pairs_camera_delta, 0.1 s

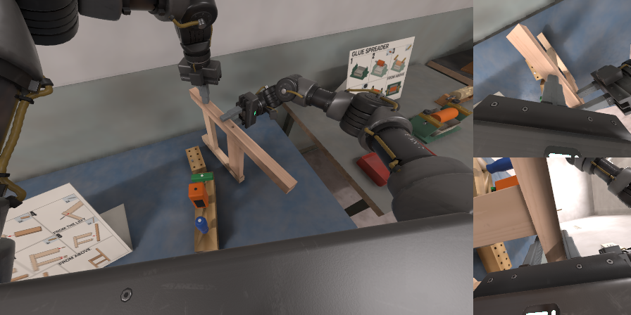R -38 -111 541, -79 51 -34, 0 -56 -83, 36. L -103 -196 562, 0 55 83, 98 17 -12, 0. Base. Camera 657, 0 -56 -83

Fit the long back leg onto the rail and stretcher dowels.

R: position x=+1 y=+1 z=+4 rotation rx=-0.5 ry=+0.0 rz=+0.0 grip=-10 | L: position x=+1 y=+0 z=+4 rotation rx=-1.0 ry=+0.1 rz=+0.2 | base forward=+0 left=+0 turn_left=+0.0
